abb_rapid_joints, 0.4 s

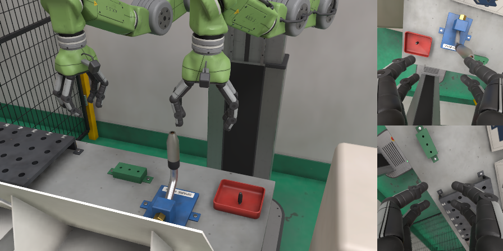R joints 13 -11 81 48 109 161 121, 498 -291 196, 0 0 -100, 91 -42 0, 39, tips 18 -28 146, 18 28 147, -18 27 147, -18 -28 146. L joints -21 1 84 30 120 149 -117, 522 19 230, 2 -3 -100, 22 -98 3, 82, tips 19 48 147, 18 -50 147, -18 -47 147, -18 47 147. Torso joints 824. Base. Camera 1146 204 627, -80 -28 -54, -33 95 -1
T_ROB_R: MoveAbsJ [12.6,-11.2,80.7,47.9,108.6,160.9,121.1], vmax, fine, tool0;
T_ROB_R: g_MoveTo 39.2;
T_ROB_R: Set_thumb [18.5,-27.6,146.5];
T_ROB_R: Set_index [18.4,27.6,146.6];
T_ROB_R: Set_middle [-18.4,27.2,146.6];
T_ROB_R: Set_ring [-18.4,-27.5,146.4];
T_ROB_L: MoveAbsJ [-21.5,1.1,84.3,29.9,119.7,149.4,-116.8], vmax, fine, tool0;
T_ROB_L: g_MoveTo 82.4;
T_ROB_L: Set_thumb [18.6,48.3,146.6];
T_ROB_L: Set_index [18.4,-50.2,146.7];
T_ROB_L: Set_middle [-18.4,-46.7,147.0];
T_ROB_L: Set_ring [-18.4,47.2,147.0];
Set_torso [824.4];
Set_base [0.0,0.0,0.0];

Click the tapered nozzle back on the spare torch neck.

T_ROB_R: MoveAbsJ [12.6,-11.2,82.4,46.3,107.8,161.7,120.4], vmax, fine, tool0;
T_ROB_R: g_MoveTo 39.4;
T_ROB_R: Set_thumb [18.2,-28.1,146.3];
T_ROB_R: Set_index [18.4,27.3,146.7];
T_ROB_R: Set_middle [-18.4,27.5,146.6];
T_ROB_R: Set_ring [-18.4,-27.1,146.4];
T_ROB_L: MoveAbsJ [-12.0,-10.9,91.7,35.7,115.0,154.9,-123.0], vmax, fine, tool0;
T_ROB_L: g_MoveTo 79.3;
T_ROB_L: Set_thumb [18.6,47.8,146.7];
T_ROB_L: Set_index [18.4,-47.2,146.8];
T_ROB_L: Set_middle [-18.4,-47.2,147.0];
T_ROB_L: Set_ring [-18.4,47.0,146.8];
Set_torso [817.6];
